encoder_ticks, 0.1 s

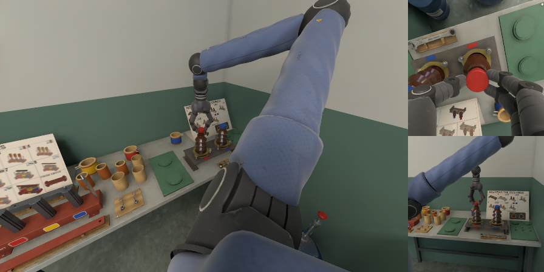R joints 26 127 -37 117 -69 26 67, 377 -758 241, 0 0 -100, 82 57 0, 32, tips 0 -28 176, 15 28 178, -15 26 177. Torso joints 613. Base. Head -68 32. Camera 85 -92 642, 32 -78 -53, -93 -38 0
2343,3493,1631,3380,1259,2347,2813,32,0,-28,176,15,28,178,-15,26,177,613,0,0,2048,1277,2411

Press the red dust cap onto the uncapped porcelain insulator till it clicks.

2344,3490,1628,3381,1261,2345,2814,18,0,-10,170,15,12,174,-15,13,173,613,0,0,2048,1279,2411
